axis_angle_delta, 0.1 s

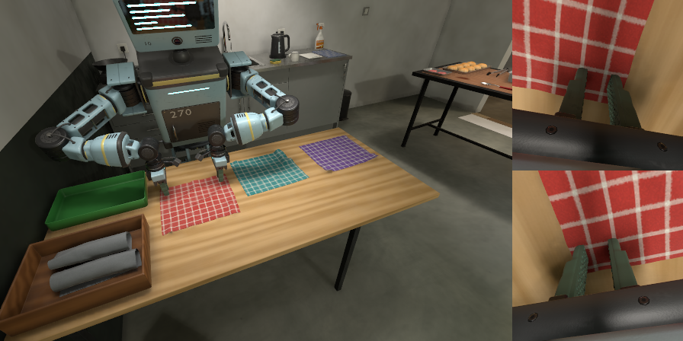R 348 -189 14, 0 5 -100, 100 -1 0, 25. L 346 48 14, -1 -5 -100, -100 0 1, 25. Base. Camera 1232 -75 681, -77 26 -59, 34 94 -4

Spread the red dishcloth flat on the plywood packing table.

right position: -0.1 -0.2 -0.1; rotation: 0.00 0.00 1.00 0.5; gripper: 2.5
left position: -0.3 0.2 -0.2; rotation: 0.63 0.64 0.43 0.5
